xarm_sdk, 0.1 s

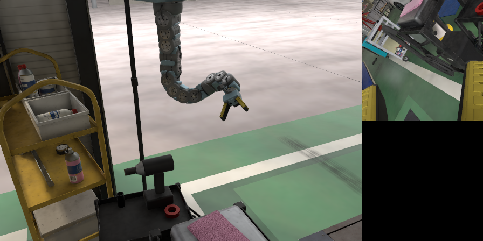R 639 -1 986, 72 -59 -36, -68 -52 -52, 92. Base. Camera 1531 -939 1590, -73 52 -44, 59 81 -2
arm.set_servo_cartesian([639.2, -1.4, 986.3, -124.9, -50.7, -100.9])
arm.set_gripper_position(849)
base.move(0.0, 0.0, 0.0)

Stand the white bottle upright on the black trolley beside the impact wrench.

arm.set_servo_cartesian([628.3, -64.4, 994.3, -120.1, -46.4, -113.0])
